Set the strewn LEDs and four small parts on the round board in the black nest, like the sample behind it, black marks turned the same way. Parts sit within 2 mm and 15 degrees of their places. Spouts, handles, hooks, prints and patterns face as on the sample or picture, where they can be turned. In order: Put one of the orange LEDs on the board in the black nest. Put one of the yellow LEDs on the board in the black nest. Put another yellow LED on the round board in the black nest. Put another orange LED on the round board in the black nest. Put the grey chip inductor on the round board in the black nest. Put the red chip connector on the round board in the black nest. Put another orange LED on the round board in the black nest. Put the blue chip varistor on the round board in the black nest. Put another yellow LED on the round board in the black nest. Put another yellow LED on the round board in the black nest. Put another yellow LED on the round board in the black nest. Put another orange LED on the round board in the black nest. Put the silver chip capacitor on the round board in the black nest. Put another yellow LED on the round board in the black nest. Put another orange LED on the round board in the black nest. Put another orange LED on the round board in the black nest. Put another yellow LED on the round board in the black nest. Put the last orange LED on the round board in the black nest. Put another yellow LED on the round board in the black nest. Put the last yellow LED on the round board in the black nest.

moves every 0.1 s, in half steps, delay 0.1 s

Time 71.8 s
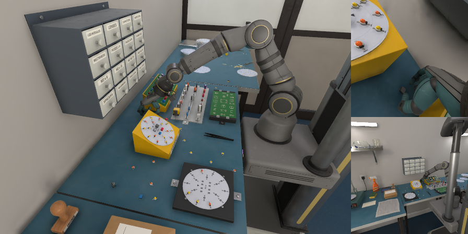C535 R474620420500600500400500494014t514521591i514558592m505536562e570538426

R499518496i501495500
R499516498i500495500
Ri500495500
Rt500502500i501495500
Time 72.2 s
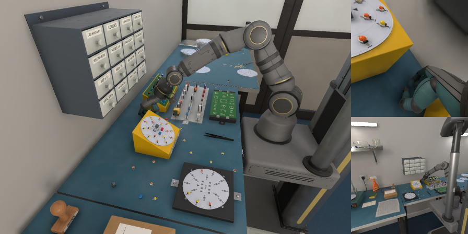C535 R473622419500600500400500493006t515525591i515552592m505536562e569539427

Ri501494500
Rt500497500i501494500
Rt499497500i500494500
Rt500501499i500499499
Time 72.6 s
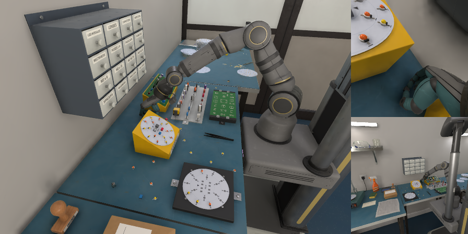C535 R473622419500600500400500493004t515524591i516546593m505536562e569539427

Rt500504498i500500498m500500498
Rt500505498i500499498
Rt500504499m501500497
hold
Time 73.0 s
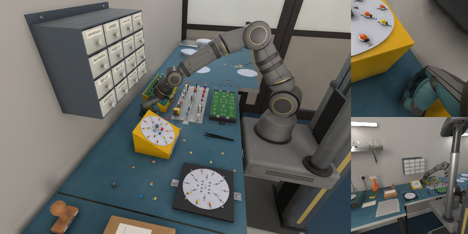C535 R473623419500600500400500493002t515526590i515547592m505536560e568539427

R500492500m500500498
R500484500t500502499m500500498
R504470495
R510458487500502500500
